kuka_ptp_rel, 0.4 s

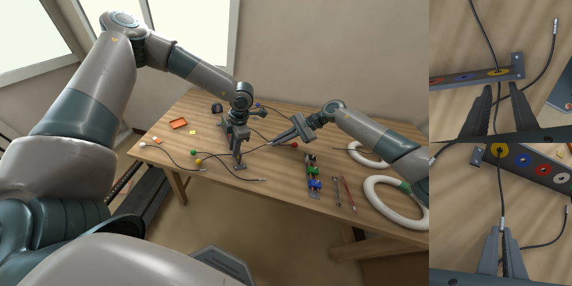R joints 76 26 -79 69 -65 73 -98, 690 -38 48, -18 63 -76, 76 58 30, 7. L joints 111 28 -120 114 -79 65 26, 537 120 75, -1 0 -100, -80 -60 0, 30. Torso joints 630. Camera 130 32 556, 63 28 -72, 40 -92 0

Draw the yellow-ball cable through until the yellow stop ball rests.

R: PTP_REL {A1 2.69, A2 -1.70, A3 -0.50, A4 -12.51, A5 -4.03, A6 2.10, A7 -8.62}
R: GRIP(0.0)
L: PTP_REL {A1 1.04, A2 1.55, A3 0.17, A4 1.87, A5 0.20, A6 0.59, A7 -0.55}
